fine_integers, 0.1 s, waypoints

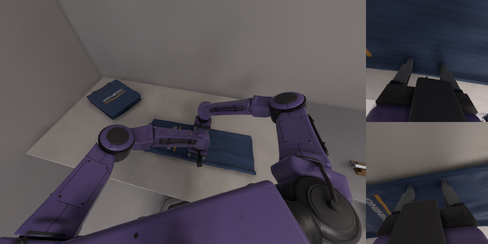R 519 -244 823, 0 0 -100, -46 -89 0, 70. L 360 -161 823, 0 0 -100, -47 -88 0, 70. Base. Head -14 54. Camera 121 -18 1535, 56 -14 -81, -25 -97 0
51861,-24420,82300,30482,-7496,31,6969,36039,-16054,82338,-30462,7552,20,7030,0,0,0,-2510,9487

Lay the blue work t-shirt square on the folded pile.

51873,-24230,81635,30489,-7487,46,6969,35982,-16041,81650,-30421,7705,-37,7030,-4,0,6,-2484,9487
